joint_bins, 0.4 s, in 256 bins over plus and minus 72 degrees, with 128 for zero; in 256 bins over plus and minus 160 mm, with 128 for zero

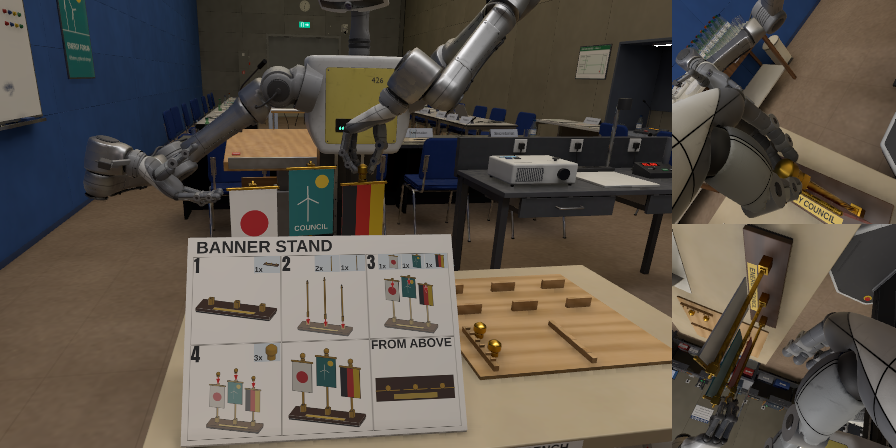R joints -10 53 20 88 -53 100 -76, 407 -427 293, 23 91 33, -10 36 -93, 104, tips 9 -10 133, 25 112 135, 7 113 135, -11 113 131. L joints 120 37 -126 104 -1 37 79, 471 -68 314, 1 0 -100, 52 86 0, 15, tips 16 -35 133, 25 -66 135, 6 -68 135, -12 -63 131. Torso joints 787. Base. Camera 1481 -293 509, -94 15 -31, 15 99 2

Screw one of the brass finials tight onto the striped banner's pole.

128 128 128 128 128 128 128 255 128 128 128 128 128 128 128 128 128 128 128 128 123 108 137 94 106 187 80 1 126 135 131 128 125 129 128 127 128 128 128 128 128 128 128 128
